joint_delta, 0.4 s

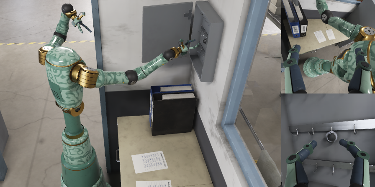R joints 64 13 28 62 0 -15 69, 593 -458 718, 80 -50 32, -53 -85 0, 35, tips 0 -23 96, 0 23 96. L joints 79 39 -17 123 -58 93 -57, 244 69 746, 2 -82 -58, -88 -28 37, 83, tips 0 50 96, 0 -49 97. Torso joints 637. Camera -790 -1164 1519, 62 49 -61, 63 -78 1

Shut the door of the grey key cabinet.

R421461480772517238532499t500499500i500500500 L501500500500500500500500
